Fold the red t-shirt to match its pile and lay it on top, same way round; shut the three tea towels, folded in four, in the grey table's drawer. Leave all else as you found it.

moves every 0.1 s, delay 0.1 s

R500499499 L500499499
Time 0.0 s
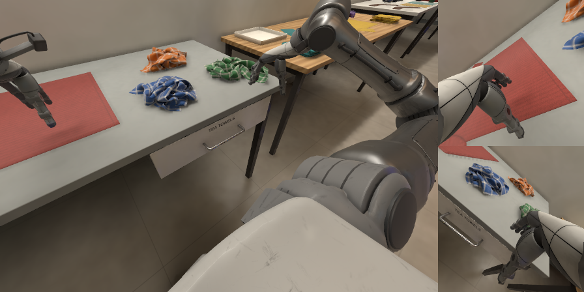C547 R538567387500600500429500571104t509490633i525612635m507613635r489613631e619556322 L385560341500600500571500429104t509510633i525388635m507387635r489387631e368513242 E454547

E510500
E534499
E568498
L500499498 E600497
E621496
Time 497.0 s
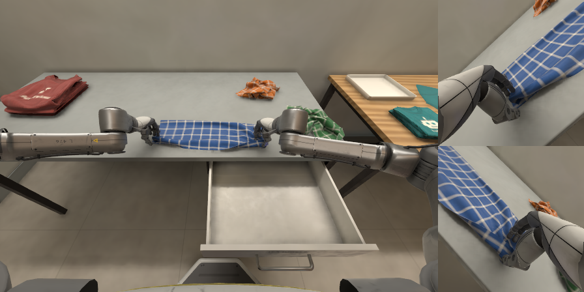C549 R543632378499600505473495596040t514522634i525578635m506578635r488579631e624575299 L421632381501600505482505402040t514478634i525421636m506421635r489421631e357552294 E500549

L500499496
L500499497
hold
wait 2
R500495499 L500494499
R500490499 L500489499
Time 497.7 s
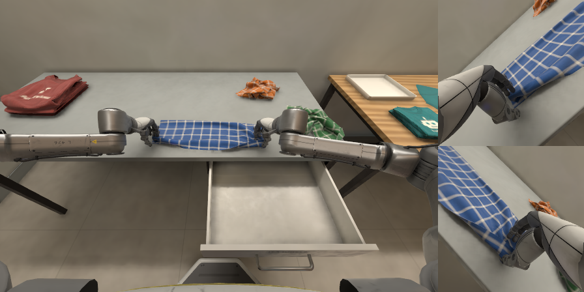C549 R543632378499600505473495596040t514522634i525578635m506578635r488579631e624575299 L421632380501600505482505402040t514478634i525421636m506421635r489421631e356552293 E500549

R501483499 L500483499
R501480499 L501480498
R501478499 L501478498
R500478499e501486504 L500478499
R500482499e500485505 L500482499
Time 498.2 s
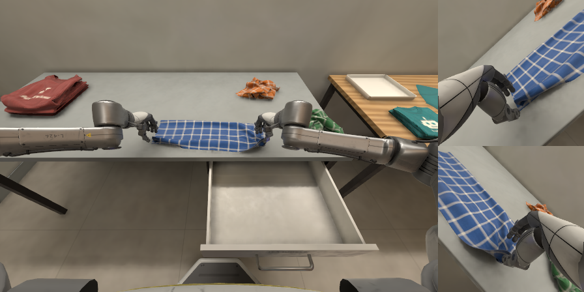C549 R543622378499600505473495596040t514522634i525578635m506578635r488579631e625569300 L421622380501600505483505402040t514478634i525421636m506421635r489421631e355545292 E500549

R500487499e500491503 L501487499
R500493499 L500493499
hold
hold
hold
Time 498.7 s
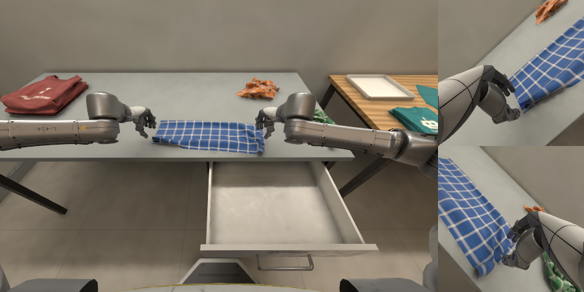C549 R543618378499600505473495596040t514522634i525578635m506578635r488579631e625567301 L421618380501600505482505402040t514478634i525421636m506421635r489421631e355543292 E500549

R500499496500497500500
R499499493500493500500
R499500490500490500500
R499500488500487500500
R499500487499485500500
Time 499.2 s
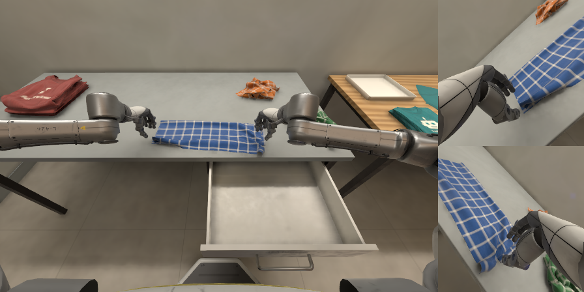C549 R542618374498600505460495591040t514522634i525578635m506578635r488579631e628565299 L421618380501600505482505402040t514478634i525421636m506421635r489421631e355543292 E500549

R499500487499485500500
R499500488499485500500
R499500490499485500500
R499500491500485500500
R498502491500485500500
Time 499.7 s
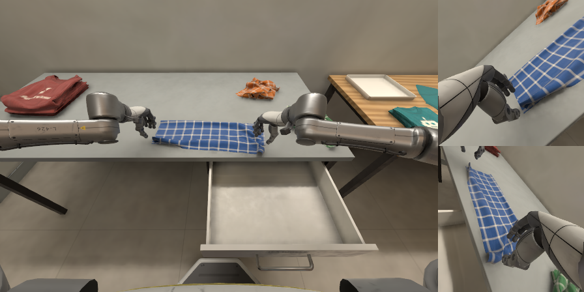C549 R541619369498600503436496577040t514522634i525578635m506578635r488579631e631559296 L421618380501600505482505402040t514478634i525421636m506421635r489421631e355543292 E500549

R499502492499485499500
R499501493499485499500
R499502494499485500500
R498502495499486500500e497487506
R498504495499486500500
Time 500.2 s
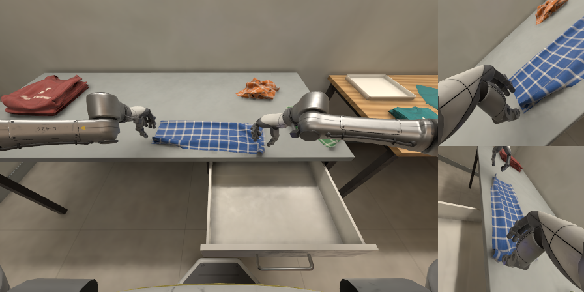C549 R540621365498600501417498556040t514522634i525578635m506578635r488579631e630553298 L421618380501600505482505402040t514478634i525421636m506421635r489421631e355543292 E500549

R498506496500485500500
R499510496500485500500
R499512497500486500500
R499516498499491500500
R500518499
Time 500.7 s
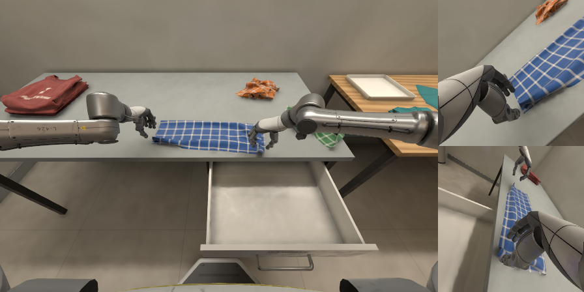C549 R540627364498600501406498534040t514522634i525578635m506578635r488579631e628553301 L421618380501600505482505402040t514478634i525421636m506421635r489421631e355543292 E500549

R501517498500499499500
R500514498
R500508499
hold
hold
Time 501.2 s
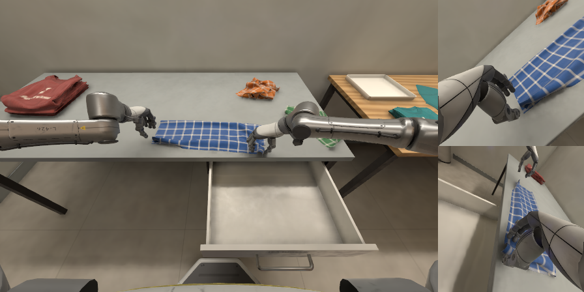C549 R540633364499600500406499534040t514522634i525578635m506578635r488579631e627556301 L421618380501600505482505402040t514478634i525421636m506421635r489421631e355543292 E500549

hold
Rt501504500i500498500m500497500r500497500
Rt501506500i500496500m500496500r500495500
Rm500496500
Rt501504500i500496500m500496500r500496500
Rt501503500i500496500m500496500r500496500
Rt501503500i500496500m500496500r500496500
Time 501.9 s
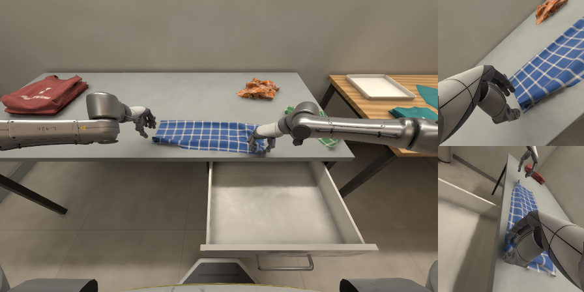C549 R540633364499600500406499534028t515529634i525573635m506573635r488573631e627556301 L421618380501600505482505402040t514478634i525421636m506421635r489421631e355543292 E500549

Rt501503500i500496500m500496500r500496500
Rt501503500i500496500m500496500r500496500
Rt501503500i500496500m500496500r500496500
Rt501503500i500496500m500496500r500496500
Rt501504500i500496500m500496500r500496500
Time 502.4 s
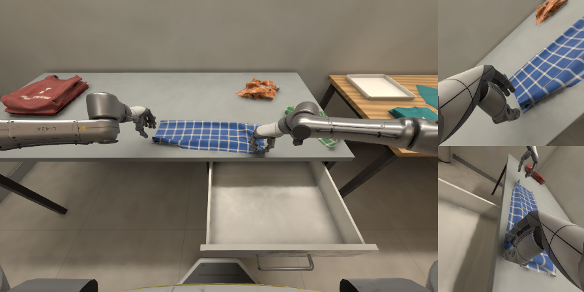C549 R540633364499600500406499534017t516533634i525567635m506566635r488567631e627556301 L421618380501600505482505402040t514478634i525421636m506421635r489421631e355543292 E500549

Ri500496500m500496500r500495500
Rt501503500i500496500m500496500r500495500
Rt501503500i500496500m500496500r500495500
Rt501503500i500496500m500496500r500495500
Rt501503500i500495500m500496500r500495500
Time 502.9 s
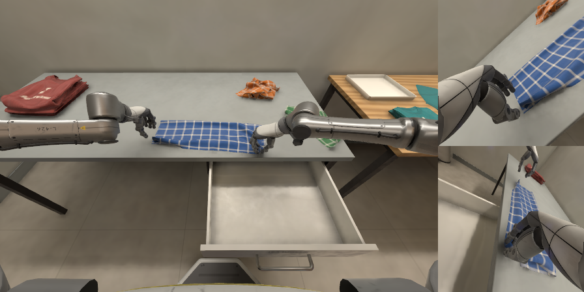C549 R540633364499600500406499534005t517539634i525560635m506560635r488559631e627556301 L421618380501600505482505402040t514478634i525421636m506421635r489421631e355543292 E500549

Rt501503500i500495500m500495500r500495500
Rt501504500i500495500m500495500r500495500
Ri500494499m500495500
Rt501506500m500494500
Rt501504499i499497499m500498499
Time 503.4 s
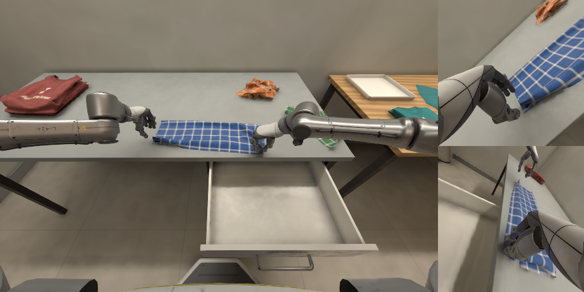C549 R540633364499600500406499534000t517539635i526555636m507555637r488552631e627556301 L421618380501600505482505402040t514478634i525421636m506421635r489421631e355543292 E500549

Rt501510497i498495498m500496497
Rt502516495i497491497m499494497
Rt502518494i498490496m499493497
Rt502518494i498490496
Rt502518494
Rt502518495
Rt502518495
Rt502517494
Rt502517494
Rt502517494
Rt502517494
Rt502517494
Rt502517494
Rt502517494
Rt502517494
Rt502517494
Rt502517495
Rt502517495
Rt502517494
Rt502517494
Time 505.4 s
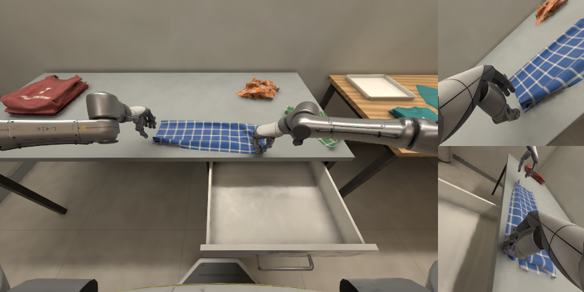C549 R540633364499600500406499534000t517540635i526554636m506555637r488552631e627556301 L421618380501600505482505402040t514478634i525421636m506421635r489421631e355543292 E500549

Rt502517494
Rt502517494
Rt502517494
Rt502517494
Rt502517494
Rt502517494
R500497499t502517495
R500494500t502517495
R501489502t502517495
R501484503t502517494
R501482504t502517494
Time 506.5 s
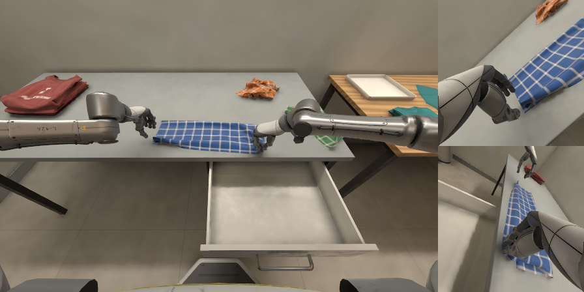C549 R540629365499600500406499534000t517541635i526554636m506555637r488552631e627554301 L421618380501600505482505402040t514478634i525421636m506421635r489421631e355543292 E500549

R501482504t502517494
R501484503t502516494
R501486502t502516494
R500491501t502517495e498493503
Rt502517495
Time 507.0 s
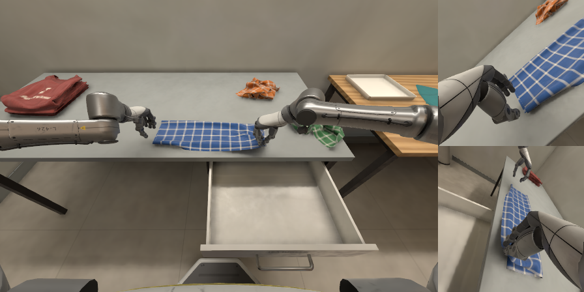C549 R540622367499600501406499534000t517541635i526554636m506554636r488552631e627551302 L421618380501600505482505402040t514478634i525421636m506421635r489421631e355543292 E500549

Rt502517494
Rt502516494
Rt502516494
Rt502517495
Rt502517495
Rt502517494
Rt502516494
Rt502516494
Rt502516495
Rt502517495
Rt502517494
R499494502500501501500t502517494
R498488507501502502500t502516494
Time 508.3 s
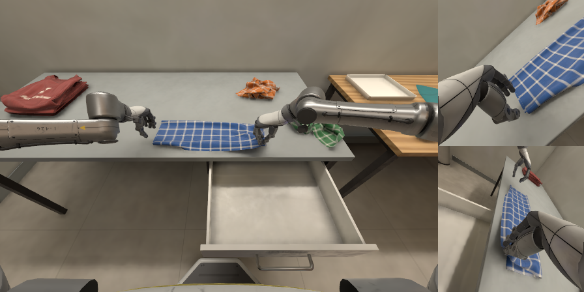C549 R540621367499600500406499534000t517541635i526554636m506554636r488552631e627549302 L421618380501600505482505402040t514478634i525421636m506421635r489421631e355543292 E500549

R497481513501503502500t502516494
R496476517501504503500t502517495
R496475520502504503500t502517495
R496477521502504503500t502517494
R496480522502504503500t502516494
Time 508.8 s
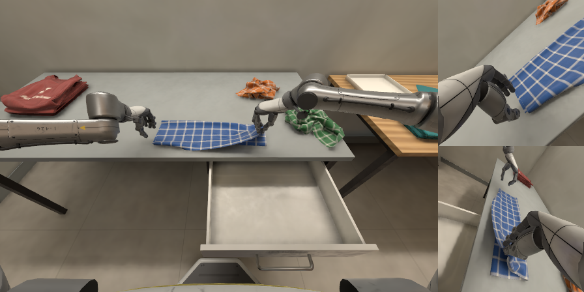C549 R538611376494600503408494539000t517541635i526554636m506554636r488552631e626547304 L421618380501600505482505402040t514478634i525421636m506421635r489421631e355543292 E500549

R497483523501503503500t502516494
R497484525501502502500t502516495
R497485526t502517495
R497486528t502517494e481497518
R496487529t502516494
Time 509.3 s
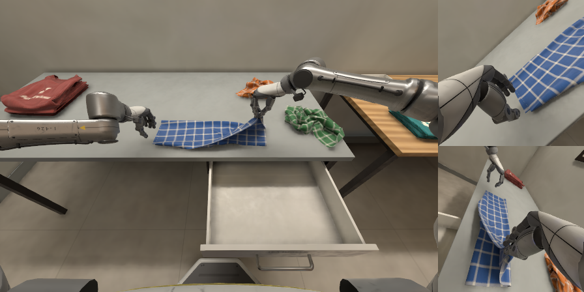C549 R536602391491599504410490543000t517541635i526554636m506554636r488552631e618545311 L421618380501600505482505402040t514478634i525421636m506421635r489421631e355543292 E500549

R497490529t502516494
R498492529t502517495
R499496529t502517495
R500500529t502517494
R501505528t502516494
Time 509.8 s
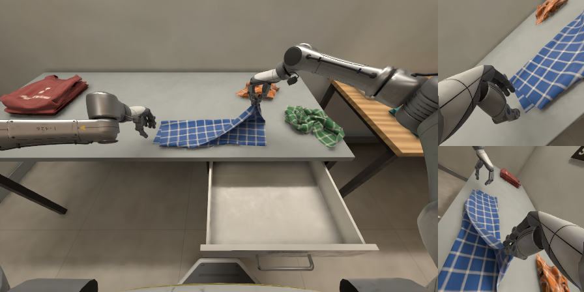C549 R535599407491599504410490543000t517541635i526554636m506554636r488552631e606547320 L421618380501600505482505402040t514478634i525421636m506421635r489421631e355543291 E500549

R501509527t502516494
R501510522t502516495
R501508515t502517495e478504512
R501504507t502517494 L501499499
Rt502516494
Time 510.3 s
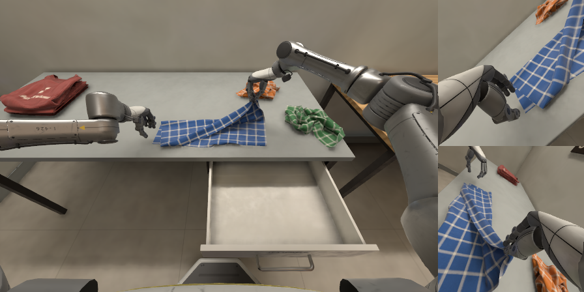C549 R536603418491599504410490543000t517541635i526554636m506554636r488552631e596550326 L421618380501600505482505402040t514478634i525421636m506421635r489421631e355543291 E500549

Rt502516494
Rt502517495
Rt502517495
R501499498t502517494
R501497493t502516494
R502494487t502516494
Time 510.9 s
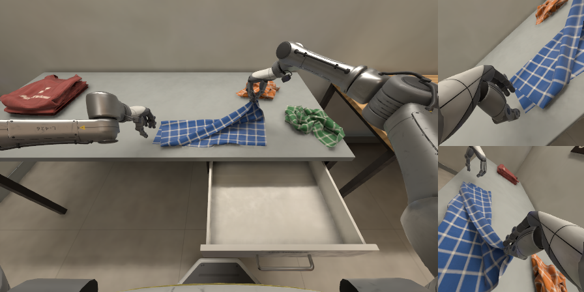C549 R536603417491600504410490543000t517541635i526554636m506554636r488552631e597549325 L421618380501600505482505402040t514478634i525421636m506421635r489421631e355543291 E500549

R504493480t502516495
R504494474t502517495
R504496472t502517494
R504498472t502516494
R504502473t502516494
